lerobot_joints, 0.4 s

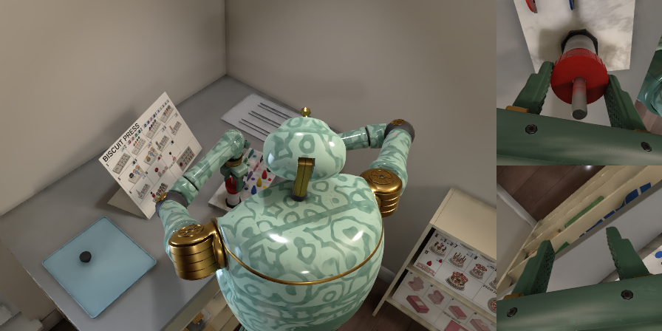R joints 83 53 -104 121 97 -88 94, 365 -225 105, 1 0 -100, -6 100 0, 58. L joints 60 7 -63 84 101 -132 -136, 455 6 135, 0 0 -100, -93 -36 0, 56. Torso joints 419. Base. Camera -416 314 1215, 63 -26 -73, -37 -93 2
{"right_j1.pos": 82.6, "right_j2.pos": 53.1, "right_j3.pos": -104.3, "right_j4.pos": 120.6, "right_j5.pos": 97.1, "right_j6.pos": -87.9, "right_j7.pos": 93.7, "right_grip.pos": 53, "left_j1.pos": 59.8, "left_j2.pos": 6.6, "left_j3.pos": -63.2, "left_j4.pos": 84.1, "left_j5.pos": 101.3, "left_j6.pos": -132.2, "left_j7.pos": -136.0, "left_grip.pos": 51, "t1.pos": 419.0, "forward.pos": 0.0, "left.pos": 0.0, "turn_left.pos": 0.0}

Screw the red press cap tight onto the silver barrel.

{"right_j1.pos": 82.6, "right_j2.pos": 53.1, "right_j3.pos": -104.3, "right_j4.pos": 120.7, "right_j5.pos": 97.1, "right_j6.pos": -87.9, "right_j7.pos": 93.7, "right_grip.pos": 53, "left_j1.pos": 59.8, "left_j2.pos": 6.7, "left_j3.pos": -63.3, "left_j4.pos": 84.2, "left_j5.pos": 101.3, "left_j6.pos": -132.2, "left_j7.pos": -135.7, "left_grip.pos": 63, "t1.pos": 419.0, "forward.pos": 0.0, "left.pos": 0.2, "turn_left.pos": 0.0}
